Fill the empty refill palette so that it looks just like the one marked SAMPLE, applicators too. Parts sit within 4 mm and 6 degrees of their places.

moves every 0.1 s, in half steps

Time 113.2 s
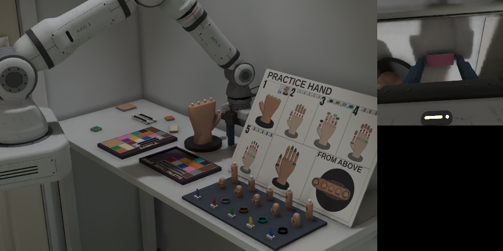C521 R531684674500600500564500423065e470559650

hold
hold
hold
R500500500500500500488
hold
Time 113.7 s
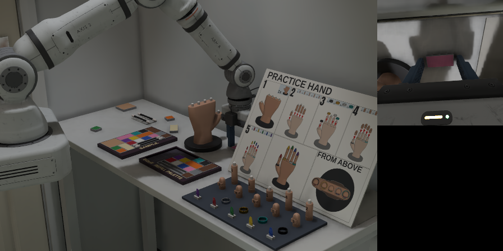C521 R531685674500600500564500423065e470560650

hold
hold
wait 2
R500492500
R500480500
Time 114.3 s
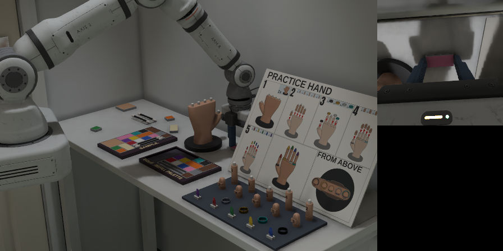C521 R531685674500600500564500423055e470559650

R499456498
R499428498
R494406497
R481394494
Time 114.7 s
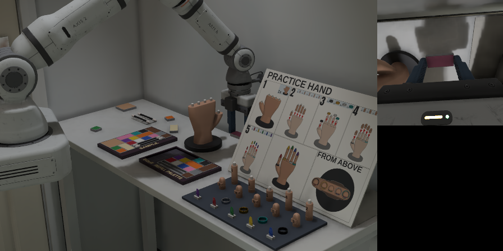C521 R530671674500600500564500423055e466550648

R458402486500502500500
R430420477
R408444469
R395464466
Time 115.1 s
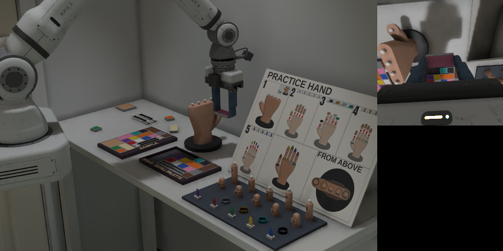C521 R517653670500600500563500422055e452533643

R394490465
R396516464498502501500
R418550472
R450586484
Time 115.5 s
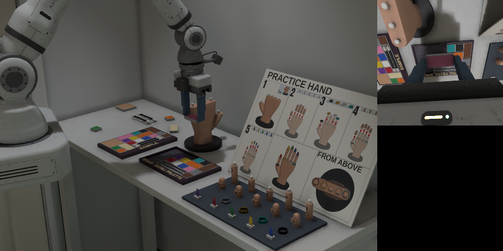C521 R496656663501600500562499422055e443524640

R480604493
R495600498
R498578501
R500552500502502499500
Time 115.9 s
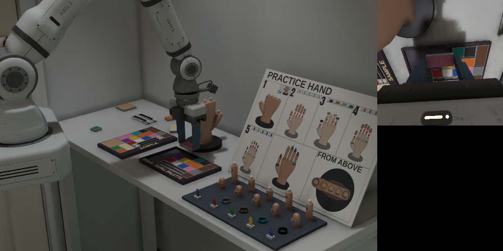C521 R493677662500600500562500422055e454535645

R500528500
R499510498500500500500
R500500500
hold
